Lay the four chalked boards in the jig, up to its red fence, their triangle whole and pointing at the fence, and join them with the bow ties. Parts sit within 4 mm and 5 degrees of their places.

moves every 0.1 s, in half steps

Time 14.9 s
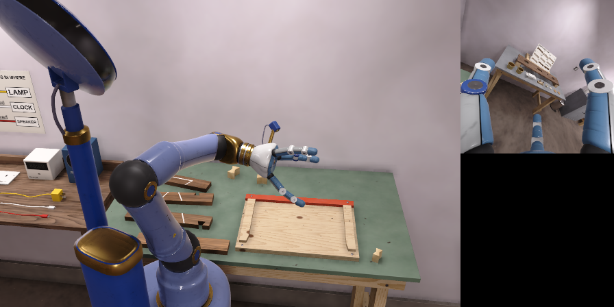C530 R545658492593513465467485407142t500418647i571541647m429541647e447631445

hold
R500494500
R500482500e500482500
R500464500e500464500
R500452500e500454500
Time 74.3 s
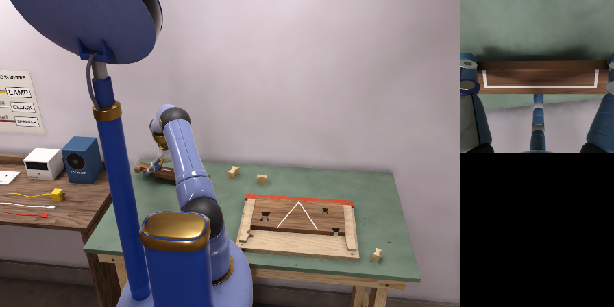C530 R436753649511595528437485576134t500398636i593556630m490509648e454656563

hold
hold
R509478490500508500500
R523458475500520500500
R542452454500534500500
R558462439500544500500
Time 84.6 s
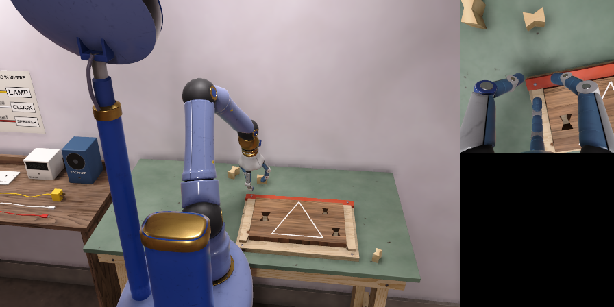C530 R515741611509598519564510424050t500467647i529517647m473516647e474628547

R453508600489508506500t500501500i498499500m499500500
R454510601488508508500i499499501m498501501
R453512600488508508500
R455514597488506508500
R458520591490506508500
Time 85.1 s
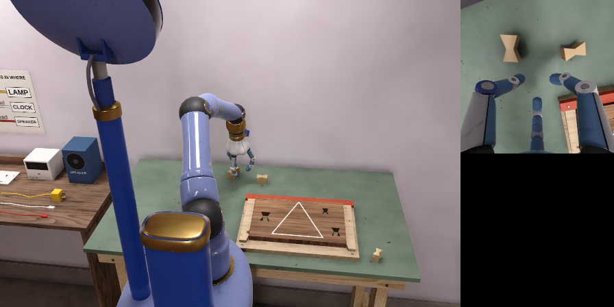C530 R502744637504600506558503419048t500468647i528516647m472516647e470650564

R464524581490506508500
R475526558493506505500
R485524538497504503500
R494514519
hold
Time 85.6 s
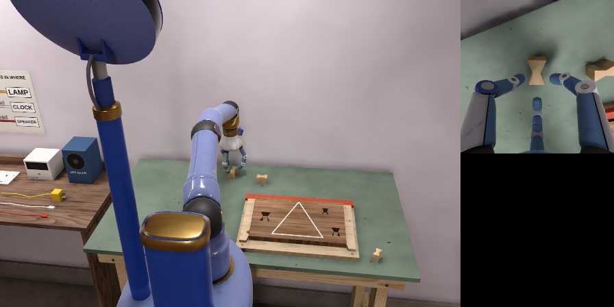C530 R495750650501600499555499416048t500468647i528516647m472516647e476672572

hold
hold
hold
hold
R500512500499500501500
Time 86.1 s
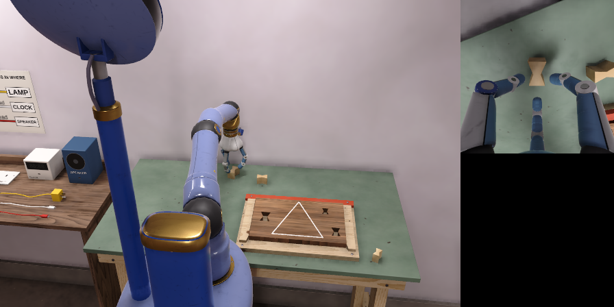C530 R495750650500600500555500416048t500468647i528516647m472516647e476672572

R499526501
R500530503
R501524501501502501500
hold
R500504500
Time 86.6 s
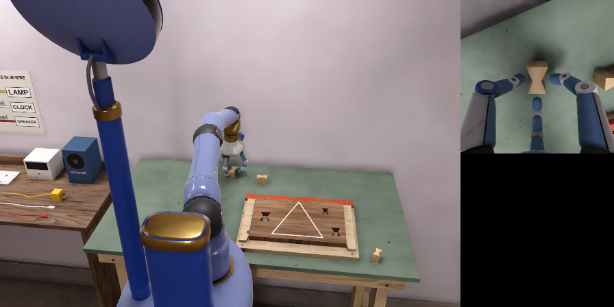C530 R495756650499600500554500416048t500468647i528516647m472516647e477676573

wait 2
Rt500503500i497499500m503498500
Rt500509500i492496500m508496500
Rt500512500i489494500m511494500
Rt500512500i489493500m511494500
Rt500503499i497498499m504498499
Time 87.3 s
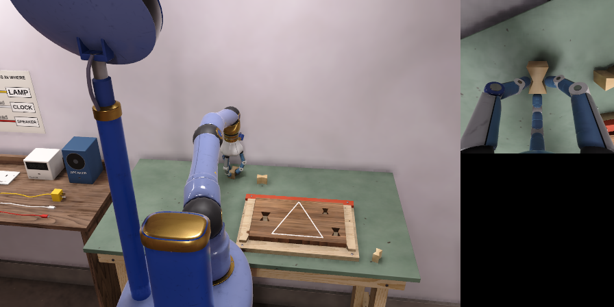C530 R495756650499600500554500416029t500479647i519512647m481511647e477676573

Rt500510496i487493494m513492494
Rt500518491i478487486m522487486
Rt500523488i472484481m527484481
R500498500
R500484500
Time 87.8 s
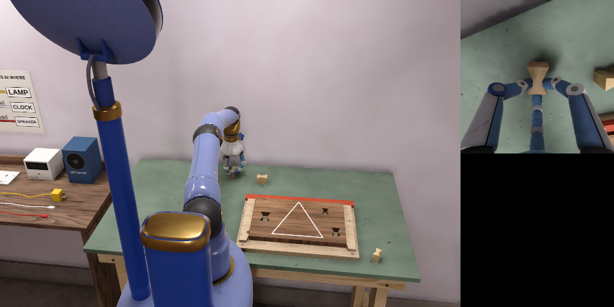C530 R495756650499600500554500416017t500484645i514509645m486508645e477676573

R501470499
R501464499
R500466500
R499478499
hold
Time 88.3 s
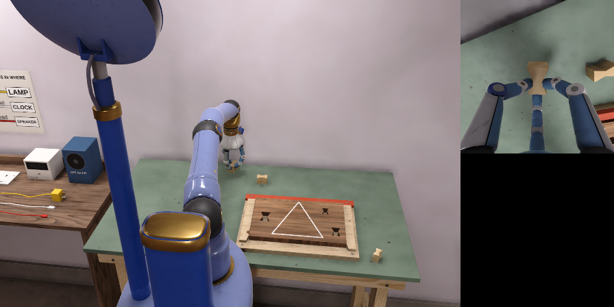C530 R495749650499600500554501416017t500484645i514509645m486508645e477672572

R500498500
hold
hold
R505480486503498500500i474483481
R510460466507496498500
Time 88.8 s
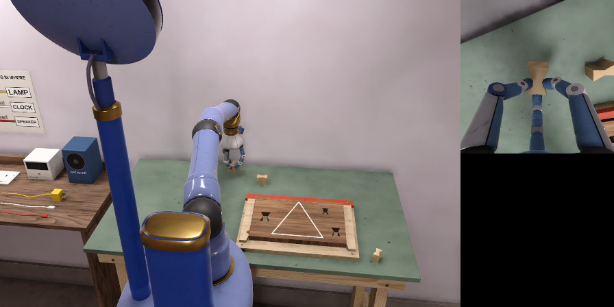C530 R496747650499600501554501416017t500484645i514509645m486508645e476669571

R518452435512492495500
R527460414518490492500
R532472399519488491500
R534482391519488491500
R534488388517488491500
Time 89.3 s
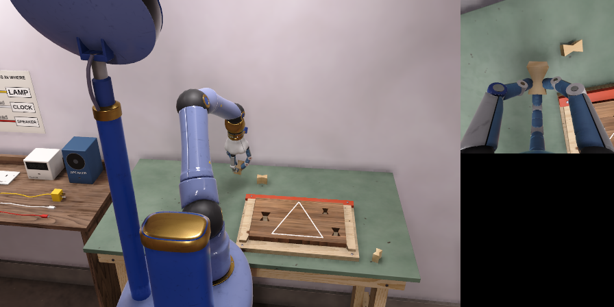C530 R503738628504598517562511422017t500484646i514509645m486508645e470636554

R537492388512488492500m526486482
R537494391505488494500
R538498392500488497500
R537500391493488499500
R538502392486488501500
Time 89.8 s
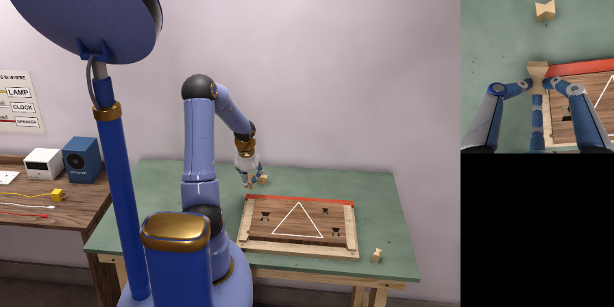C530 R511737602506597524570513430017t500484646i514509645m486508645e477619536

R539504395480488504500
R537508396476488505500
R538512402478488507500
R534514412479490505500
R525516434483492504500
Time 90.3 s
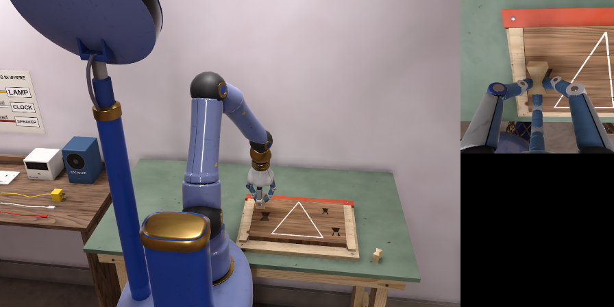C530 R520739575500600509577506436017t500484646i514509645m486508645e483616529

R515514457489496503500
R509510478493498502500
hold
hold
hold
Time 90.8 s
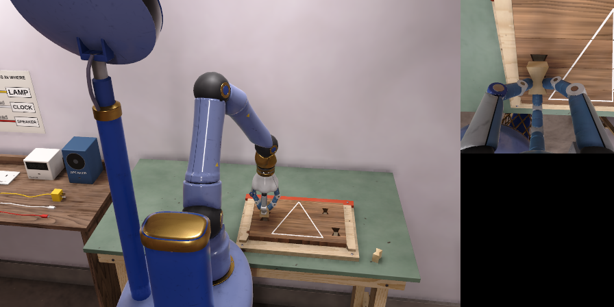C530 R523742567498600502579503439017t500484646i514509645m486508645e485617530

hold
R503506503500502500500
R503514506
R505516507501502499500
R503514506503504500500
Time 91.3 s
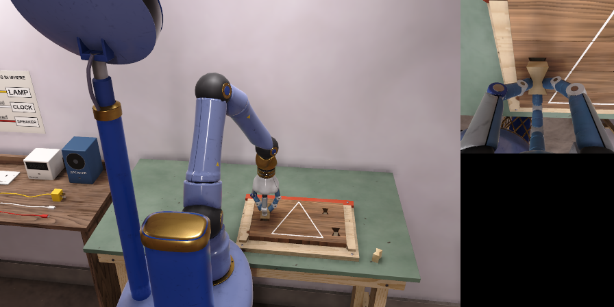C530 R524744568499600502578502438017t500484646i514509645m486508645e486618532

R502508504
hold
hold
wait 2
R497500500
R497498500
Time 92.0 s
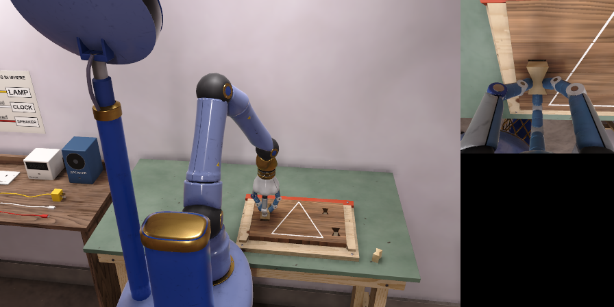C530 R524745568498600503577503437017t500484646i514509645m486508645e487619533

Rt500522487i475483481
hold
hold
hold
hold
R499506501
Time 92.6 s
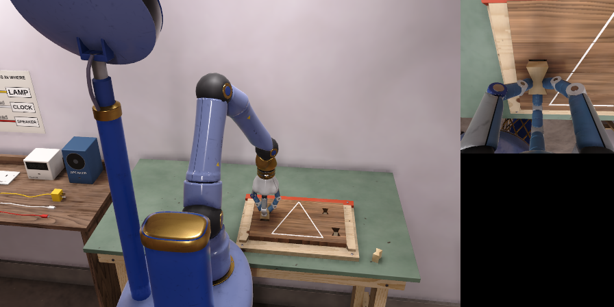C530 R523745568499600503577503437017t500484645i515509645m487508645e486618533

R499510501
R500512500
R500512500
R500514500
R500514500
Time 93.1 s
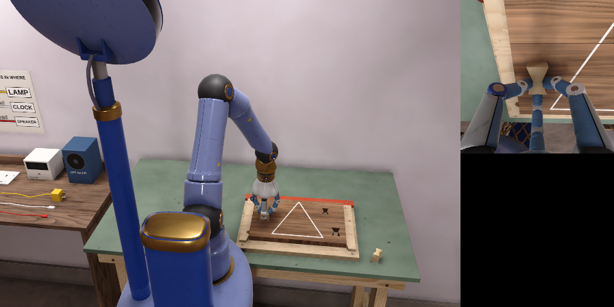C530 R523749568499600503577503437017t500484645i515509645m487508645e487620535

R500514500
R500514500
R500510500
R500506500
hold
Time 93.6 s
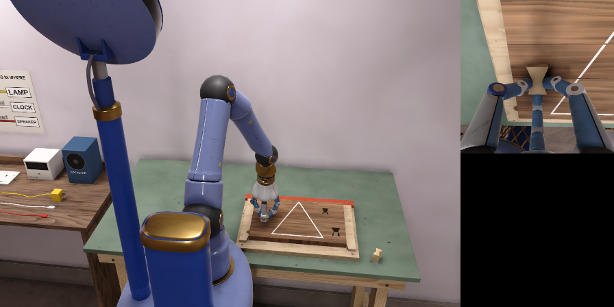C530 R523751568499600503577503437017t500484645i515509645m487508645e489622537

R500502500
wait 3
R500498500t500511494i486491492m514492492
Rt500499500i499500500m501500500
R500496500i501500500m499500500
R500496500t500499500i501501500m499501500
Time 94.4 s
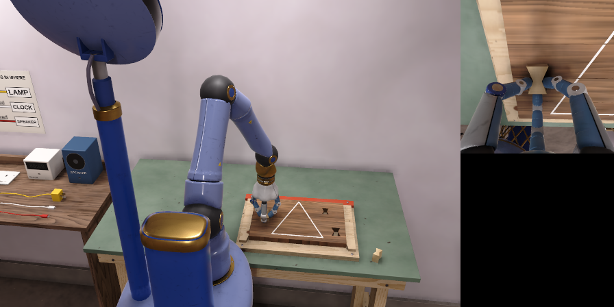C530 R523751568499600503577503437021t500482646i517510646m485509646e489621537

R500494500t500499499i501501499m499501499
R500490500t500498499i502501499m498501499
R500470500t500491500i508504500m492505500
R500454503503496500500t500490501i508504501m491505501
R501458520506486497500m492504501
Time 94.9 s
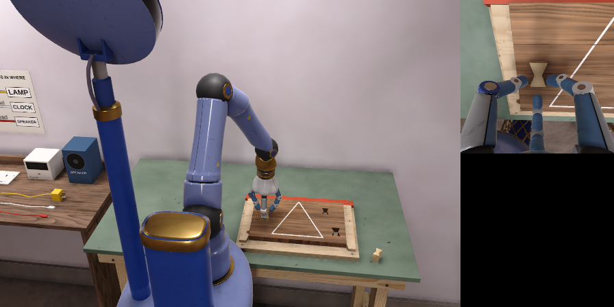C530 R523745569498600504578504437036t500474646i523513646m479513646e487619533

R503474538508474494500
R504488552511466491500i502501500
R504494555512464489500t500499500
R504496555511464488500
R503498556511462488500
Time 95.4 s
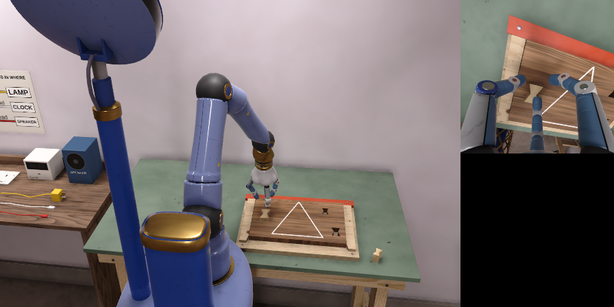C530 R524741583505599514594500466044t500470646i526515646m474515646e486618533

R503498556511462488500
R504498555511464488500
R503498556509464487500
R503500556506462487500
R503500559502462489500
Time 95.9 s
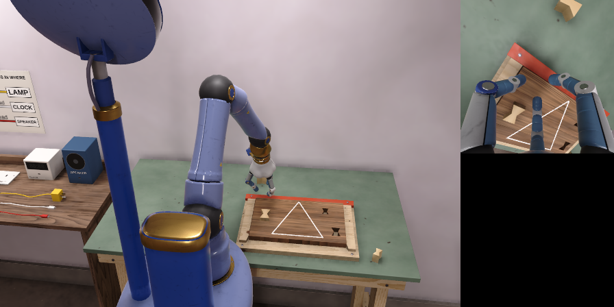C530 R525741598509597523600491499044t500470646i526515646m474515646e488621537

R504500561499462489500
R503502559497462489500
R503504559494462492500
R504504561491462495500
R506506559490462496500
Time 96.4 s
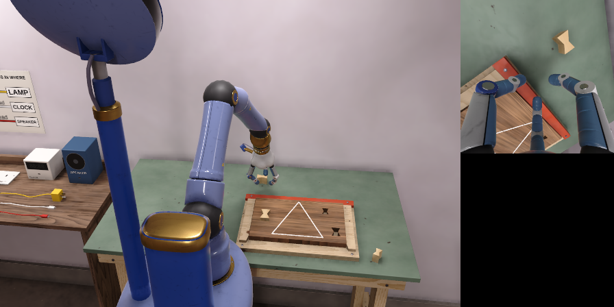C530 R526742614508598520593485534044t500470646i526515646m474515646e490628546

R506506556486462498500
R506508556484464499500
R504510558486464501500
R504512558487464502500
R504514558486462504500
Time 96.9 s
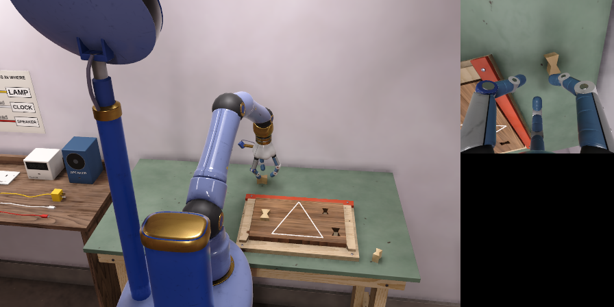C530 R527744627504600509578491562044t500470646i526515646m474515646e495643557

R506520556486464504500
R505524548489468503500
R505522537494476503500
R502514521499486501500
R500506508500496500500
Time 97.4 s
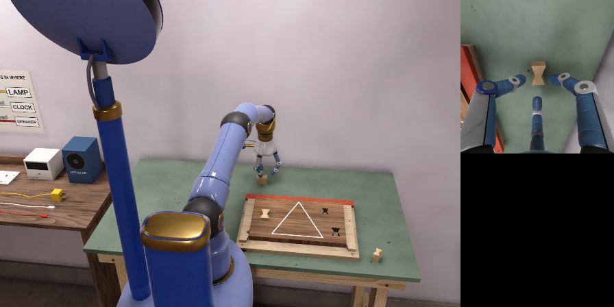C530 R528750638500600500560500580044t500470646i526515646m474515646e500662566

hold
R500498500
hold
hold
R500512500
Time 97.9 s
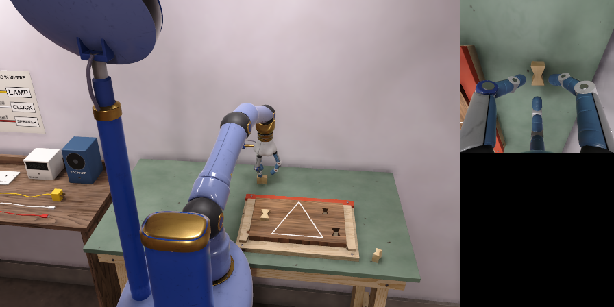C530 R528750638500600500560500580044t500470646i526515646m474515646e500662566

R500526500500502500500
R500532500
R500526500
R500514500
R500504500
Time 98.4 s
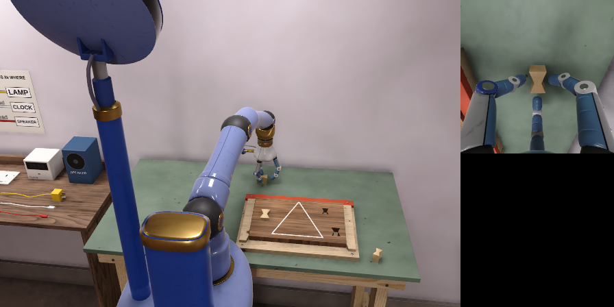C530 R528756638500600500561500579044t500470646i526515646m474515646e500666567

hold
hold
Rt500502500i498499500m502499500
Rt500507500i493496500m506496500
Rt500511500i490494500m509494500
Rt500511500i490494500m510494500
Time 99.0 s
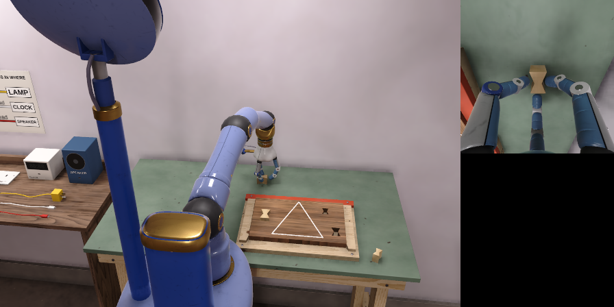C530 R528756638500600500561500579027t500479646i519511647m481511646e500666567

Rt500511500i490494500m510494500
Rt500503499i496498498m504498498
Rt500509496i487493493m513493493
Rt500517490i478487485m522488485
R500496500t500521488i474485481m526485482
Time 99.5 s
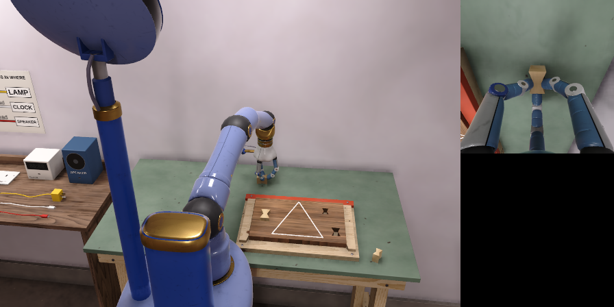C530 R528756638500600500561500579013t500485645i513507645m487507645e500666567

R500484500m525486482
R500470500
R501464499
R500468497
R500480500
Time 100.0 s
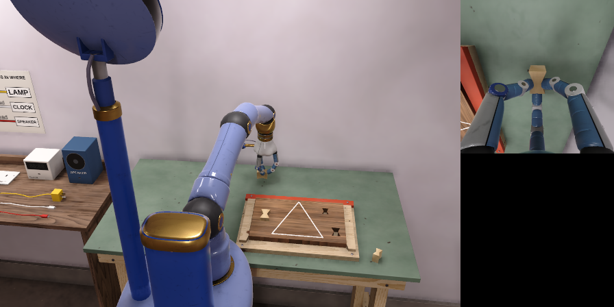C530 R528749638500600500561500579013t500486645i513507645m488507645e500662565

hold
R500498500
hold
hold
hold
R506482487501494499500
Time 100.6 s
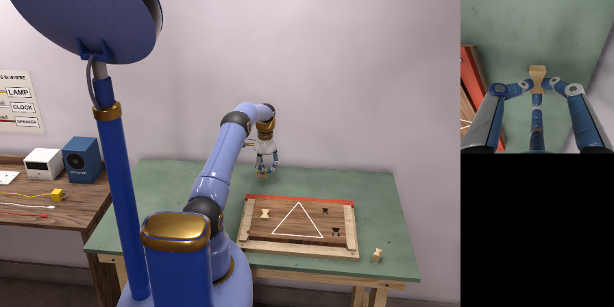C530 R528748638500600500561500579013t500486645i513507645m488507645e500662565

R517462472504486496500
R529454453508476494500
R537462439511468491500
R540474431511466488500
R540484429509466487500
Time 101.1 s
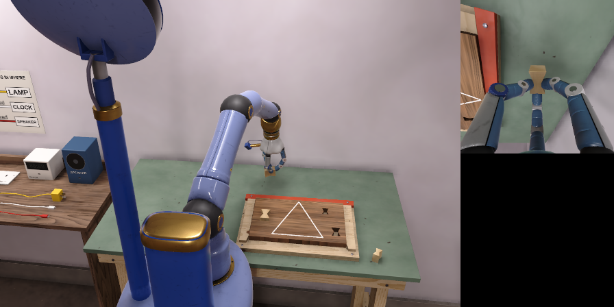C530 R536740626506599509542490590013t500486645i513507645m488507645e501642554

R539490430506466487500
R542490430506464487500
R542492430506464487500
R543492428504466487500
R543494428501464487500
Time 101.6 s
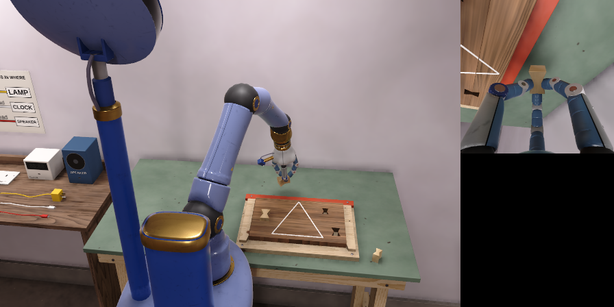C530 R547737608513597518509480598013t500486645i513507645m488507645e505628539

R546494428499464489500
R546496428495464490500
R547498427493464493500t500520488i475484482m524486483
R544500427488464495500
R546500428487464496500
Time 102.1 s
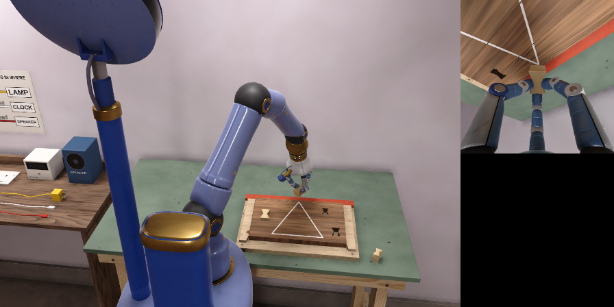C530 R558737590515597520479484596013t500486645i513507645m488507645e512624527

R545502430486464498500
R545504433486466501500
R543504434483466504500
R543504434482466505500
R542504436482466505500
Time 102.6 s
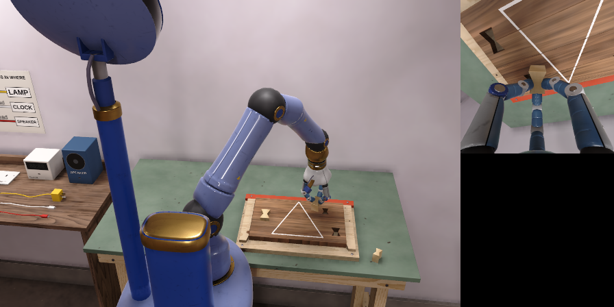C530 R570738570509599509446497584013t500486645i513507645m488507645e521625518

R542506436483466507500
R542508436483466507500
R539512439485468508500
R531516450489474506500
R524516465492482503500
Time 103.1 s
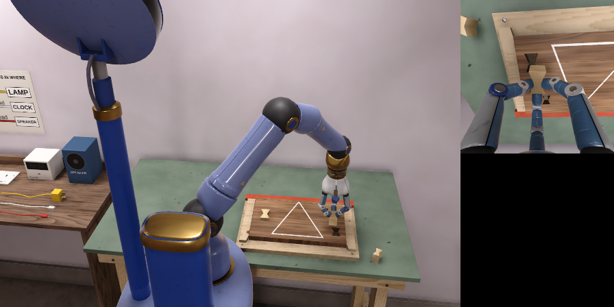C530 R580740555501600498425502567013t500486645i513507645m488507645e530629514

R513510482
hold
hold
hold
hold
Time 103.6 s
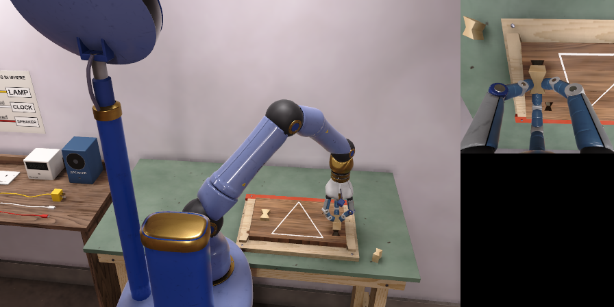C530 R582742552501600496422503562013t500486645i513507645m488507645e531630513

R500506500499500501500
R500514497
R500518497499502501500
R500516497
R501510499
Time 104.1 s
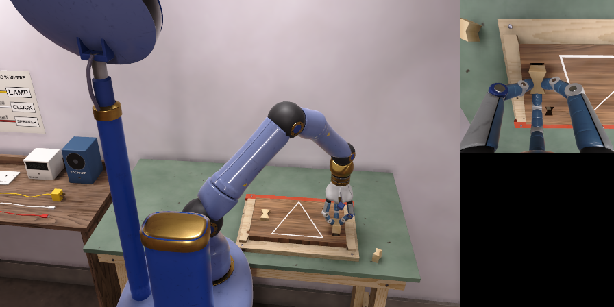C530 R582745551500600495422503563013t500486645i513507645m488507645e532632514

hold
hold
Ri476484482m523486484
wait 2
R500504500
R500508500
R500512500
